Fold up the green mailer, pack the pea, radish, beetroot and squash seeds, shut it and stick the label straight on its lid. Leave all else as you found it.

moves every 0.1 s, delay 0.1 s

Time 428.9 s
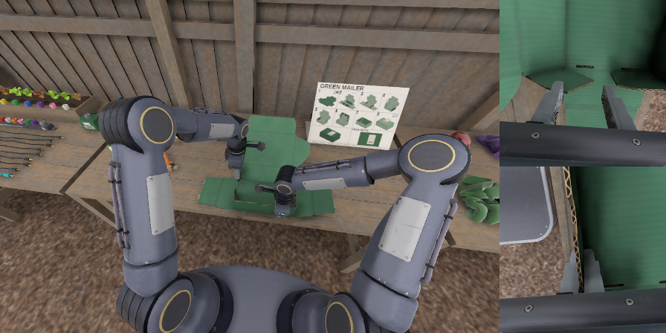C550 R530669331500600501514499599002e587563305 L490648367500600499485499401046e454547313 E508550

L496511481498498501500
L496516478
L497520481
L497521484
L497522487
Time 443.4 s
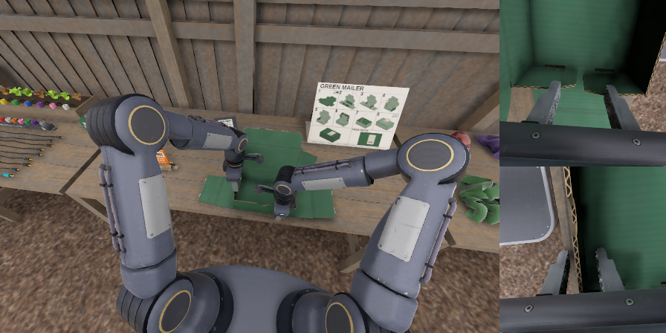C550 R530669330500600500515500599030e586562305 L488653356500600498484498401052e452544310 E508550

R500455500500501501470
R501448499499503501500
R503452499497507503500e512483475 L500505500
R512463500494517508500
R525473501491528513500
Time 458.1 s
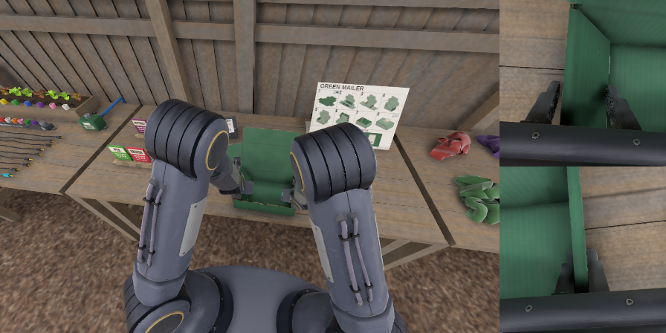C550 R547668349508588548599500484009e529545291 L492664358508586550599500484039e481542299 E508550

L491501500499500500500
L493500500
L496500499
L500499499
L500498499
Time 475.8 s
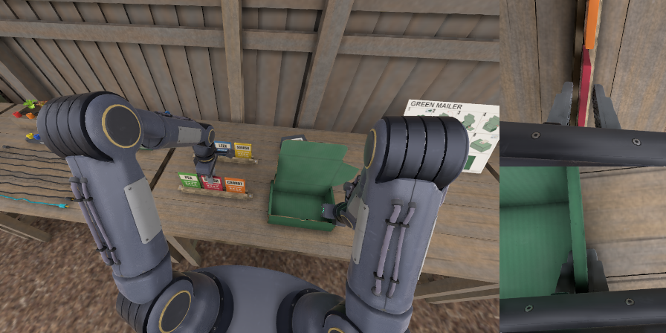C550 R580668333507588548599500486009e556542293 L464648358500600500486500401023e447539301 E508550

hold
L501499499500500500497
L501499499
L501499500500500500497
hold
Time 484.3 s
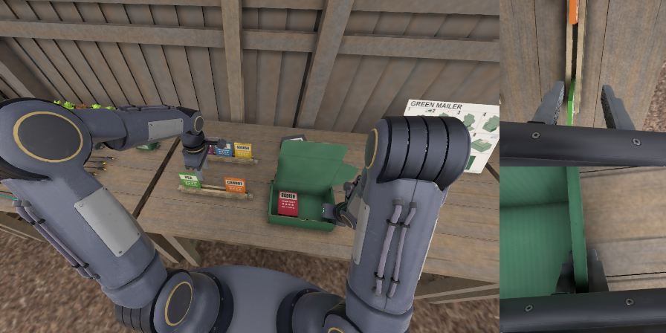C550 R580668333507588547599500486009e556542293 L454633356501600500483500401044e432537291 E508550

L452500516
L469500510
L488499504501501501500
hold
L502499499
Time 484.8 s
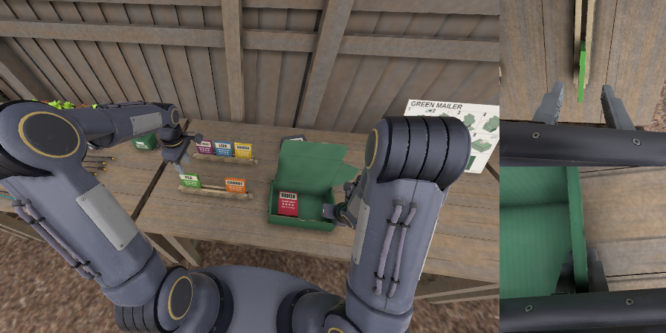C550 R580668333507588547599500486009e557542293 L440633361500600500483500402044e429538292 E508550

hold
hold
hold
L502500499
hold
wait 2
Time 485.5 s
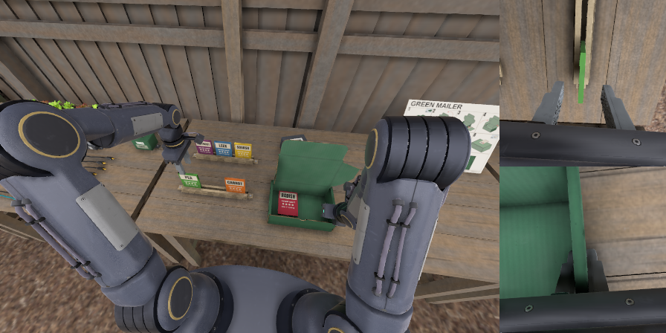C550 R580668333507588547599500486009e557542293 L440633361500600500482500402044e429538292 E508550

L500513500e504502508
L500528500500499500500
L500536500
L499532500500499500500
L500521500
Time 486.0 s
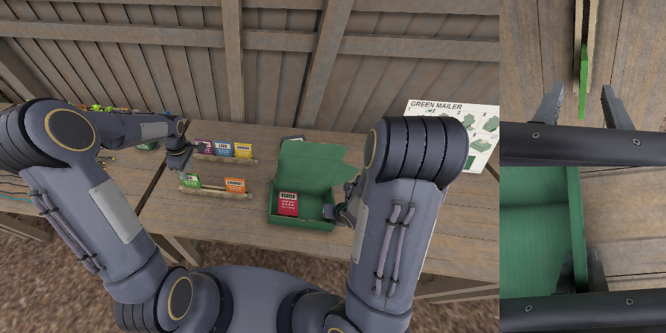C550 R580668333507588547599500486009e556542293 L440646361500600500484500401044e431541299 E508550

hold
hold
L500498499500500500497
L501499499500500500496
hold
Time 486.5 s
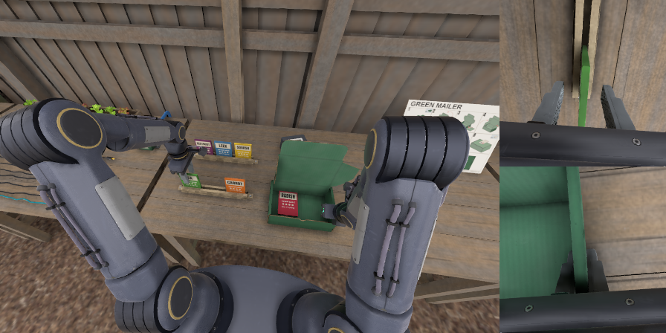C550 R580668333507588547599500486009e556542293 L440648361500600500484500401040e431542300 E508550

L501499499500500500497
hold
L500499499500500500497
hold
L501499499500500500497
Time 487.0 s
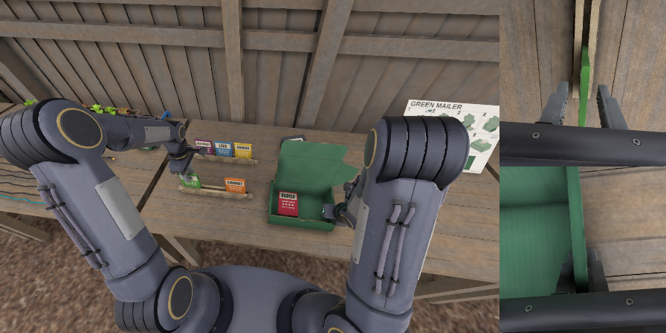C550 R580668333507588547599500486009e556542293 L440648361500600500484500401034e431542300 E508550

hold
L501499499500500500497
hold
L500500499500500500497
hold
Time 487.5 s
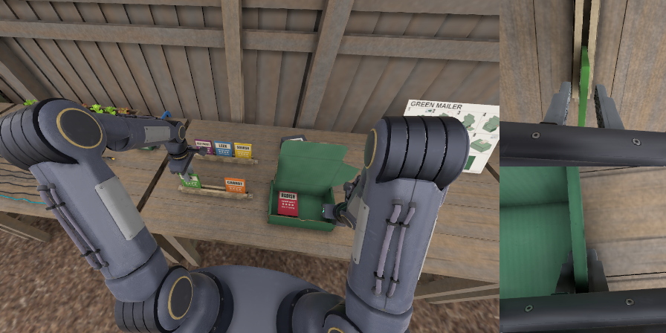C550 R580668333507588547599500486009e556542293 L440648361500600500484500401025e431542300 E508550

L500499499500500500497
L501499499
L501499500501500500497
hold
L500499499500500500497
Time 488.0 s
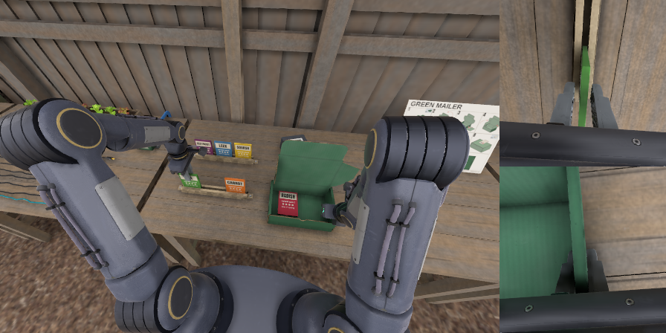C550 R580668333507588547599500486009e556542293 L440648361500600500484500401019e431542300 E508550

hold
L501499499500500500497
hold
L501499499500500501497
hold
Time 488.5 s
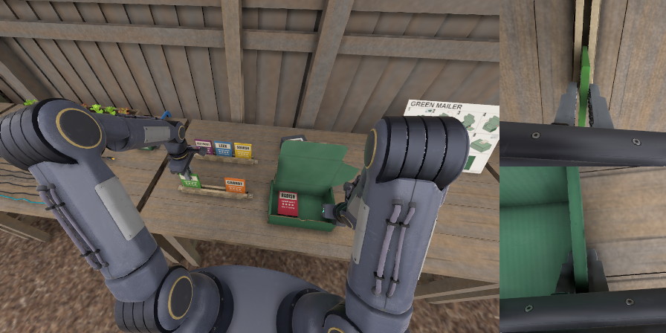C550 R580668333507588547599500486009e556542293 L440648361500600500484500401010e431542300 E508550

L500500499500500500497
hold
hold
L501498499
L501489499
L501478500
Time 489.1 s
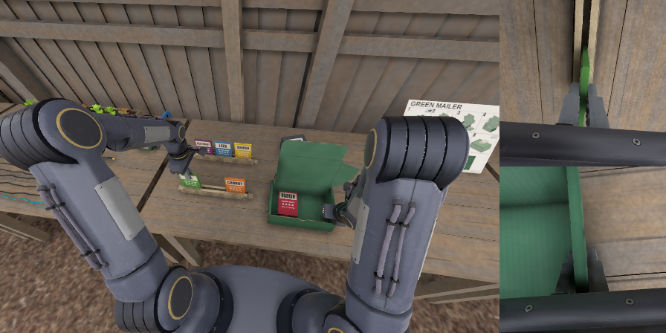C550 R580668333507588547599500486009e556542293 L440648361500600500484500401007e431541299 E508550

L501472500
L501474499
L500483499
L500493499
hold
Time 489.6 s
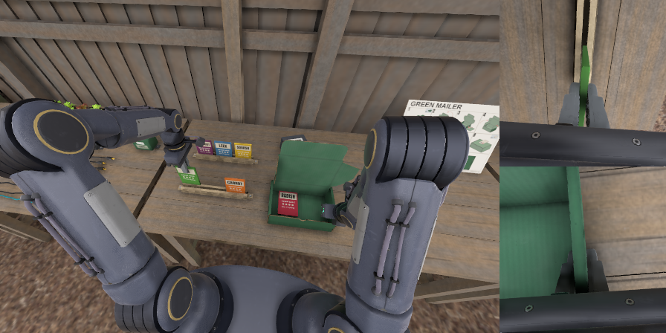C550 R580668333507588547599500486009e556542293 L440637361500600500484500401007e430539294 E508550

hold
L499482484502500500500
L497467469503500500500
L497465464505500499500
L502477471505500499500
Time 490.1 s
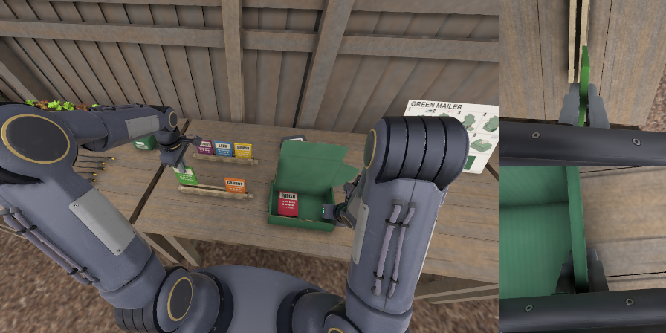C550 R580668333507588548599500486009e556542293 L439629354500600503484503401007e428534280 E508550

L518488476506500499500
L535496478507499499500
L548499480508499499500
L555499482507500499500
L557499484506500499500
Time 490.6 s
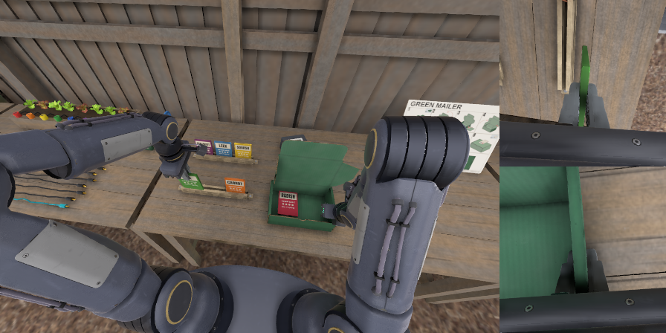C550 R580668333507588547599500486009e556542293 L454624342502599516485516402007e428532268 E508550

L559500485506500499500
L559500486506500499500
L557500487505500499500
L557499488505500498500
L559499488505500498500
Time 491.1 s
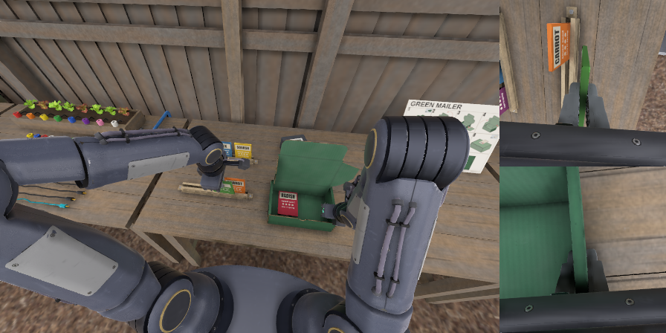C550 R580668333507588547599500486009e556542293 L480625336503597525485525404007e431531272 E508550

L558499489505499499500
L558500490506499499500
L557501491506500499500
L559501491505500499500
L557503493504500499500
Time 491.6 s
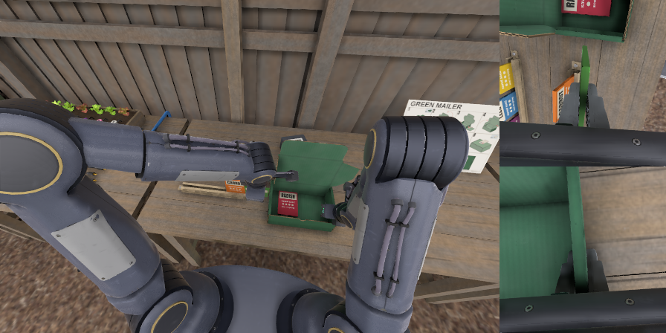C550 R580668333507588547599500486009e556542293 L514625330505594535486535408007e450531286 E508550

L556506494504500498500
L547509497505500499500
L537513503504500499500
L524521517503500499500
L515530529
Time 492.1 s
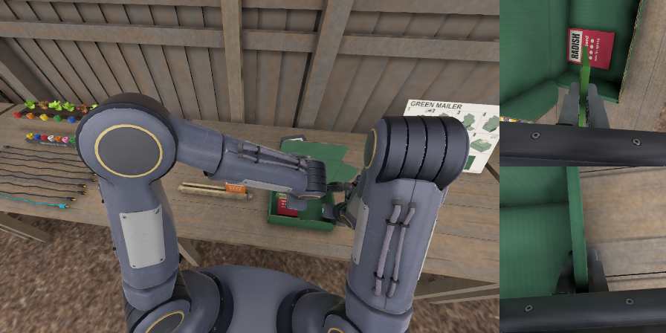C550 R580668333507588547599500486009e556542293 L538630330506591541487542410007e471536293 E508550

L508533531
L505532528
L503527521
L501523515500500500533
L500512507
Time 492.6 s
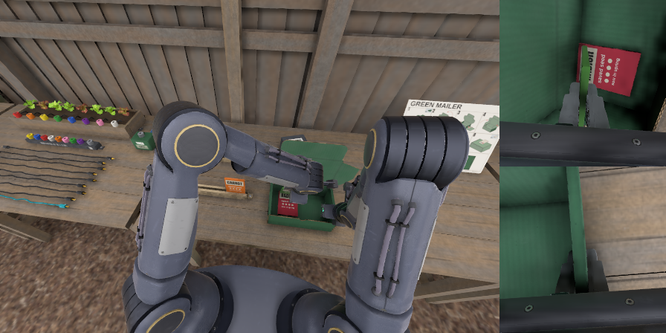C550 R580668333507588547599500486009e556542293 L542646344506591542487542410007e481544302 E508550

L500504502
hold
hold
hold
L499500498
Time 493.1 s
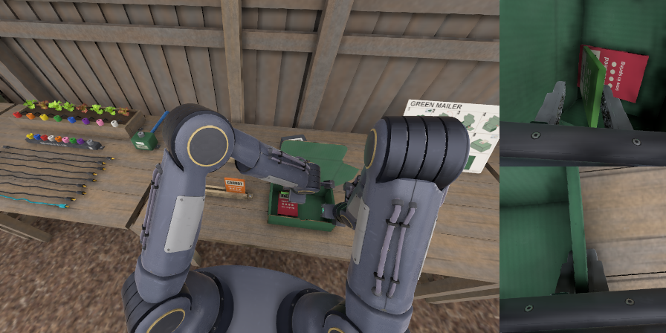C550 R580668333507588547599500486009e556542293 L542648345506591542487542410040e481545303 E508550

L498507491497500500500
L498514483493500501500
L497520481491500501500
L497523482490500501500
L498525486490500501500
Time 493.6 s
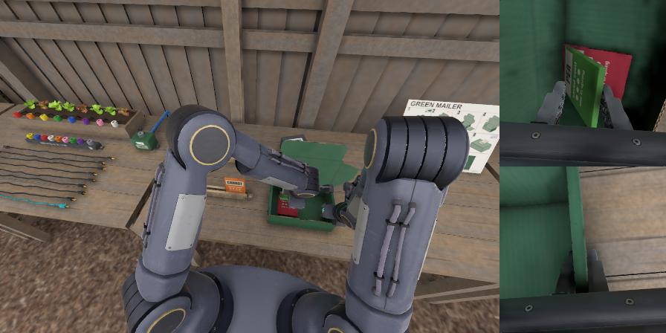C550 R580668333507588547599500486009e556542293 L541654339505594533486533407040e482548306 E508550

L499526489490500502500
L498524487489500502500
L497516485489500502504
L498489485492500501500
L498461487495500500500
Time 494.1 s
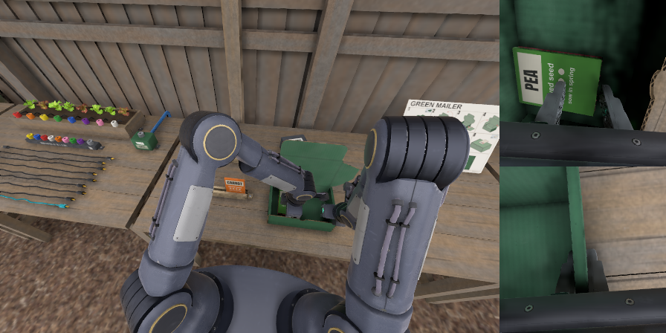C550 R580668333507588547599500486009e556542293 L540665332502599515486515402040e482553313 E508550

L498448489497500500500
L495451491
L486461495499500501500
L474469498499500500500
L460476502499500500500
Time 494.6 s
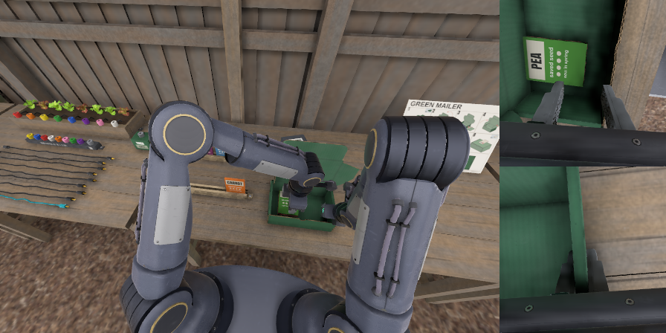C550 R580668333507588547599500486009e556542293 L536642328501599511486511402044e468543306 E508550

L451480505499500500500
L448486509497500501500
L447490513495500501500
L449494519494500501500
L453495523494500501500
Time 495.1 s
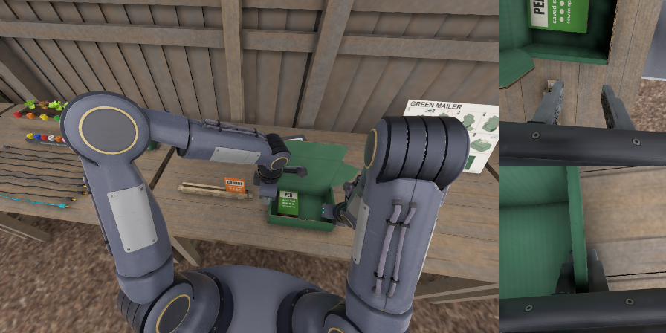C550 R580668333507588547599500486009e556542293 L511634333502600506485506401044e446538300 E508550

L462497531495500502500
L471499539
L479500547
L485500551
L490500554
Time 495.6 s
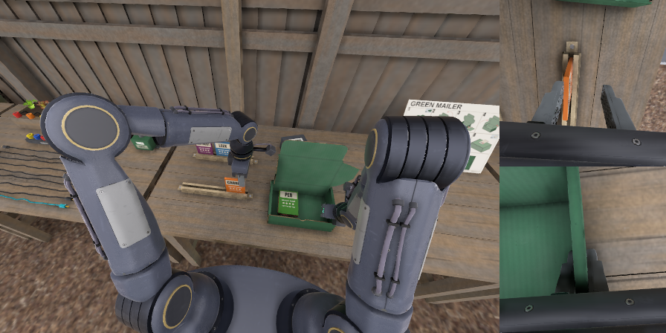C550 R580668333507588547599500486009e556542293 L494633353500600500485500401044e441543306 E508550

L494500556
L498500555
L500500556
L502500556
L504499556
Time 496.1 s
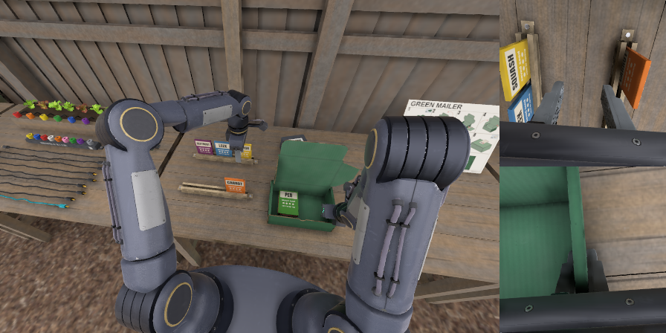C550 R580668333507588547599500486009e556542293 L491634379500600499485499401044e447554319 E508550

L505499549
L506499543
L506499535
L503500519
L501499506
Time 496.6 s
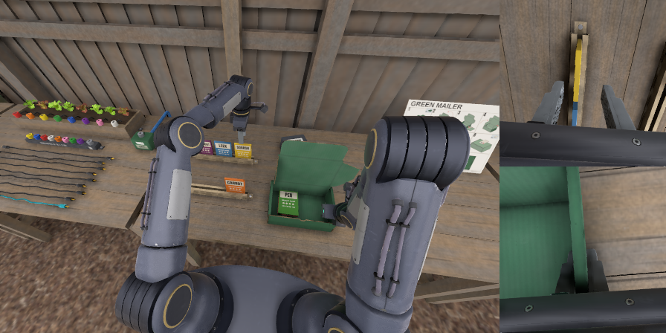C550 R580668333507588547599500486009e556542292 L493634405500600499485499401044e462575333 E508550

hold
hold
hold
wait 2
L499499499
hold
